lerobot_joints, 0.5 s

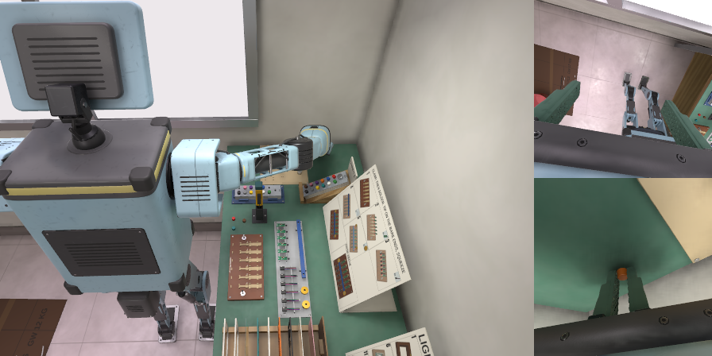R joints 68 61 -93 45 -90 31 20, 499 -688 20, 41 -24 -88, 51 86 0, 13. L joints -18 146 38 97 137 -82 36, 418 261 475, 0 0 -100, 0 -100 0, 110. Torso joints 513. Base. Camera -574 -401 1146, 63 -2 -77, -3 -100 0
{"right_j1.pos": 68.3, "right_j2.pos": 60.5, "right_j3.pos": -93.3, "right_j4.pos": 45.0, "right_j5.pos": -89.6, "right_j6.pos": 31.4, "right_j7.pos": 20.2, "right_grip.pos": 12, "left_j1.pos": -17.8, "left_j2.pos": 145.6, "left_j3.pos": 38.3, "left_j4.pos": 97.3, "left_j5.pos": 137.4, "left_j6.pos": -82.5, "left_j7.pos": 35.8, "left_grip.pos": 100, "t1.pos": 513.3, "forward.pos": 0.0, "left.pos": 0.0, "turn_left.pos": 0.0}

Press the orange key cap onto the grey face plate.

{"right_j1.pos": 78.1, "right_j2.pos": 72.3, "right_j3.pos": -97.2, "right_j4.pos": 72.3, "right_j5.pos": -111.5, "right_j6.pos": 44.1, "right_j7.pos": 55.2, "right_grip.pos": 0, "left_j1.pos": -17.9, "left_j2.pos": 145.7, "left_j3.pos": 38.3, "left_j4.pos": 97.2, "left_j5.pos": 137.4, "left_j6.pos": -82.5, "left_j7.pos": 35.8, "left_grip.pos": 100, "t1.pos": 513.3, "forward.pos": 0.1, "left.pos": 0.0, "turn_left.pos": 0.0}
